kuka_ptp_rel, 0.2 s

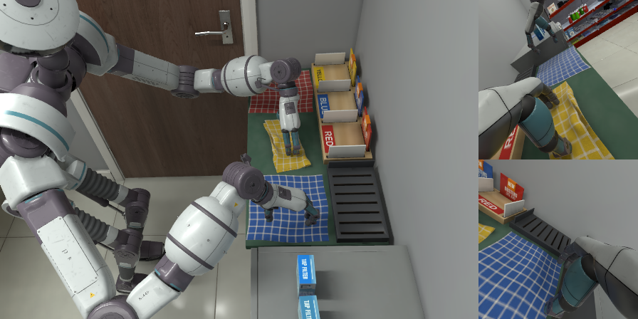R joints 72 48 -45 116 37 -83 49, 732 -217 91, 1 1 -100, 100 0 1, 90, tips 22 2 153, 30 113 155, 6 113 154. L joints 63 26 -23 92 67 -91 -49, 742 143 20, 1 0 -100, -19 98 0, 87, tips 22 -4 153, 30 -111 155, 6 -112 154. Torso joints 423. Base. Camera 689 -820 1125, -8 62 -78, 100 3 -8

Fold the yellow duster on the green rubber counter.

R: PTP_REL {A1 0.03, A2 -0.02, A3 -0.01, A4 0.02, A5 -0.01, A6 -0.05, A7 0.01}
R: GRIP(90.0)
L: GRIP(66.9)
L: SET_thumb({thumb_x 0.1, thumb_y -6.8, thumb_z 0.0})
L: SET_index({index_x 0.0, index_y 6.9, index_z -0.1})
L: SET_middle({middle_x 0.0, middle_y 6.2, middle_z -0.2})
